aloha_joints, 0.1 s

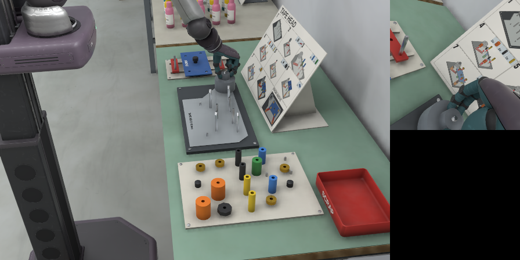R joints -42 74 -21 89 -30 -21 48, 565 258 73, -1 -1 -100, 90 43 -1, 25, tips 15 26 124, 24 66 125, 5 66 125, -10 43 56, -22 42 51. Torso joints 907. Base. Camera 330 -1174 845, 7 82 -57, 99 -11 -3
[-0.729, 1.288, -0.367, 1.549, -0.521, -0.360, 0.840, 0.26, 0.015, 0.026, 0.124, 0.024, 0.066, 0.125, 0.005, 0.066, 0.125, -0.010, 0.043, 0.056, -0.022, 0.042, 0.051, 0.907, 0.000, 0.000, 0.000]

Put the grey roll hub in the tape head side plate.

[-0.732, 1.297, -0.370, 1.545, -0.512, -0.364, 0.838, 0.11, 0.017, 0.042, 0.120, 0.022, 0.056, 0.123, 0.006, 0.060, 0.123, -0.011, 0.043, 0.055, -0.021, 0.041, 0.052, 0.907, 0.000, 0.000, 0.000]
